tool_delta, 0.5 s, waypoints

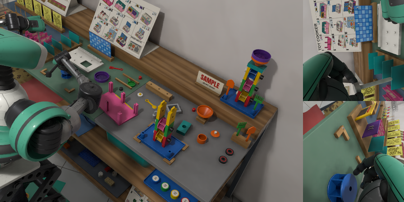R -364 1041 1329, 32 87 38, -77 0 64, 46, tips 15 5 124, 15 88 126, 6 44 74, -10 40 66, -21 39 59. L -501 849 1394, -28 64 71, -93 1 -37, 8, tips 15 -31 124, 15 -62 125, 7 -45 62, -10 -43 56, -22 -42 50. Base. Camera 1079, 7 67 73, 99 -10 0

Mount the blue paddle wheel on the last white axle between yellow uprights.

R501501501500500500491t500506500i500495499m500500500r500500500l500500500 L500500500500500500492t501489497i502511497m500500500r500500500l500500500 B500500500
